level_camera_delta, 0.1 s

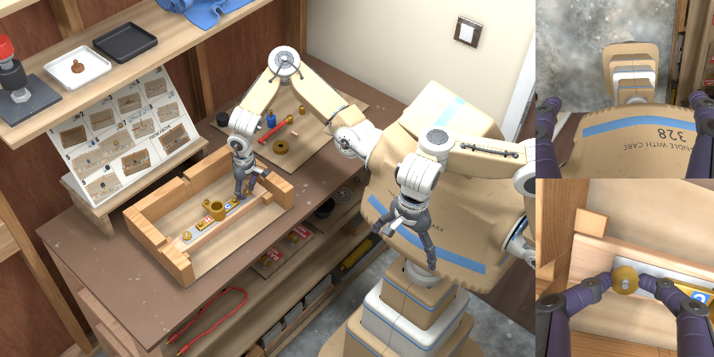R -125 1377 1207, 0 100 0, -55 0 -84, 22, tips 0 -19 145, 0 19 146. L 256 1051 748, 0 100 0, -72 0 70, 126, tips 0 75 146, 0 -74 147. Base. Camera 1446, -3 74 68, 100 4 0

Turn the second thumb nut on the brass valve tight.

R499499500500517500483t500530484i500457472 L500500500500500500500 B500500500
